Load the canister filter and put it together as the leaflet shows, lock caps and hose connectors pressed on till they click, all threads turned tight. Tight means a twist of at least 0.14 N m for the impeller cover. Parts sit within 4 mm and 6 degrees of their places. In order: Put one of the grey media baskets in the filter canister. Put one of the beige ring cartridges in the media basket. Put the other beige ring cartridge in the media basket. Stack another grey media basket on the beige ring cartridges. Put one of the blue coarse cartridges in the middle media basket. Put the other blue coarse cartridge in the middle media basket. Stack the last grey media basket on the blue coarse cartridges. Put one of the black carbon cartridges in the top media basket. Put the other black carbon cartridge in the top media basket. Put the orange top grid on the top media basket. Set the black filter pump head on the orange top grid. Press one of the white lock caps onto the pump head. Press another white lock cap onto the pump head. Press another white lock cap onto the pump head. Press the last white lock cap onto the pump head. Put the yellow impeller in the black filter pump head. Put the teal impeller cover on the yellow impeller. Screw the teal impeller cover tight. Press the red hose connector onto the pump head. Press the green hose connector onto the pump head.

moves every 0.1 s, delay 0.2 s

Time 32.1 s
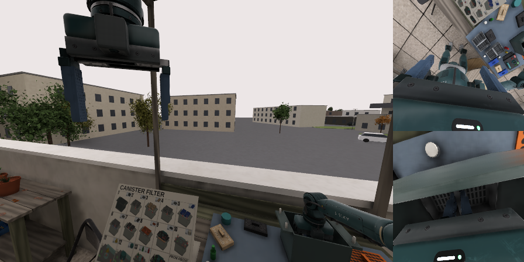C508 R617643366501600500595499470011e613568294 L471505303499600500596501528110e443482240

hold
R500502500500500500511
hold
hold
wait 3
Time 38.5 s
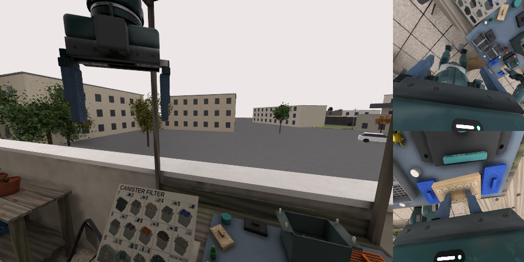C508 R630623297498599483599499485035e627542234 L471506303499600500596501528110e443481240

R498461548500470500500
R498461548500470500500e500517541
R498463549500470500500
R498466552500469500500
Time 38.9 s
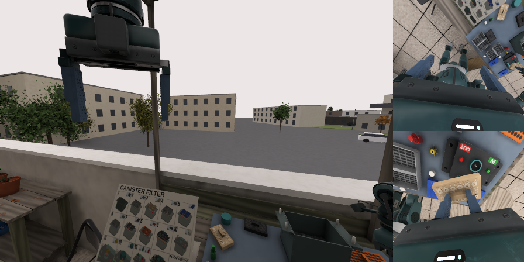C508 R629603321507598484593500536035e629548255 L471506303499600500596501528110e443481240

R497478556500466499500
R496493560501463499500
R497509558501464500500
R498521553501468500500
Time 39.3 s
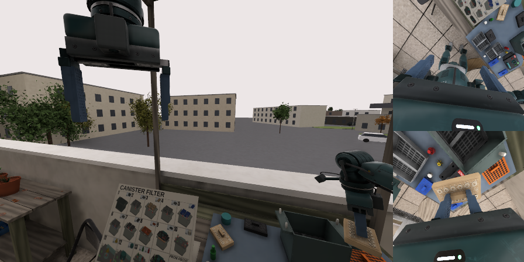C508 R628593342513598488569500573035e626553273 L471506303499600500596501528110e443481240

R499528538501477499500
R499529522501486499500
R500519509501494499500
hold
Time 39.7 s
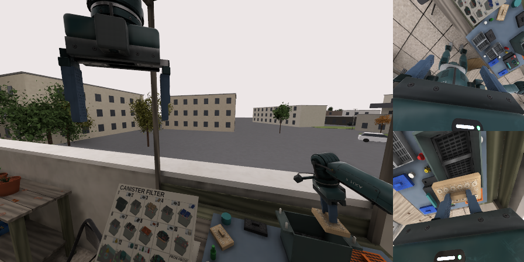C508 R627602362517598494533500594035e617559291 L471506303499600500596501528110e443481240

R501500500
hold
R500501500
R500507500
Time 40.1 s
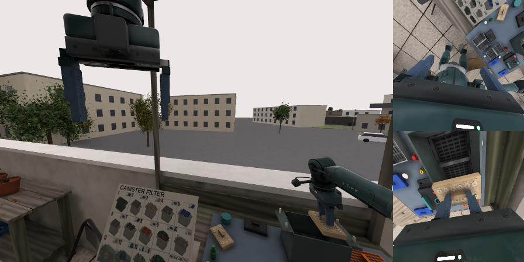C508 R627606363517598495531500595035e616560292 L471506303499600500596501528110e443481240

R501513500
R501521500
R500527500
R499531500
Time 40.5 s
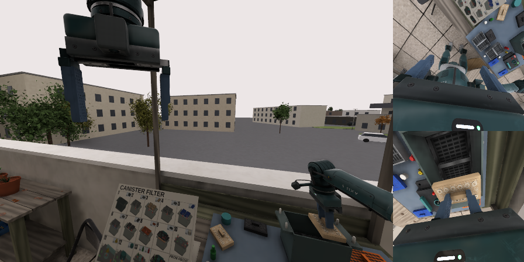C508 R627610363518598495531499595035e616561292 L471506303499600500596501528110e443481240

R500534500
R500535500
R500534500
R499532500
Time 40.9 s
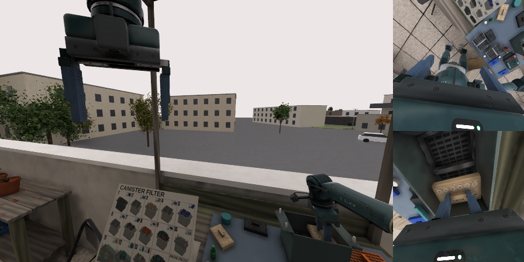C508 R627624363518598495531500595035e616564292 L471506303499600500596501528110e443481240

R500529500
R500522500
R500514500
R500506499
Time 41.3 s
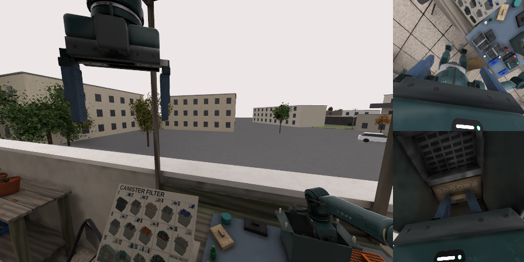C508 R627638363518598495530500595035e614569293 L471506303499600500596501528110e443481240

hold
R500501500
hold
R500501500500500500511
hold
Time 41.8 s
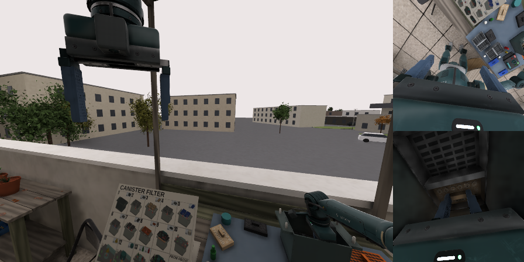C508 R627641363518598495530500595035e613570293 L471506303499600500596501528110e443481240

hold
hold
hold
hold
R500482500
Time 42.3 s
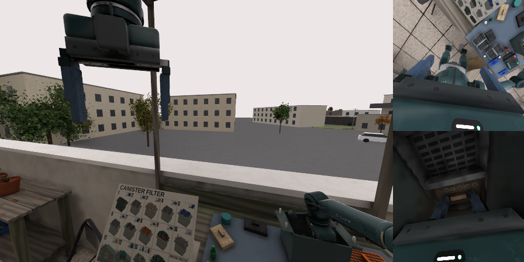C508 R627641363518598495530500595046e613570293 L471506303499600500596501528110e443481240

R500462501
R499449501
R495444501500499500500
R484446504500496502500
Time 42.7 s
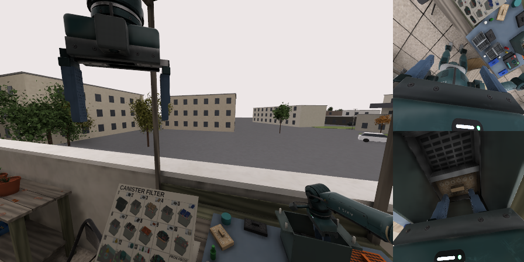C508 R627630363518598495530499595046e615567292 L471506303499600500596501528110e443481240

R470452508501493503500
R458463511501491504500
R449472513501489505500
R445478514500488506500e485495519
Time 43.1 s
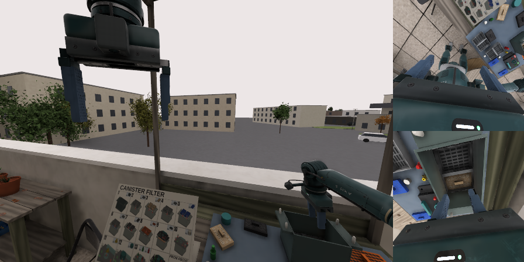C508 R617607366515599498523499597046e615562293 L471506303499600500596501528110e443481240

R443483514500488506500e482497521
R443497513500488506500
R444513513500488506500
R447524513500489506500
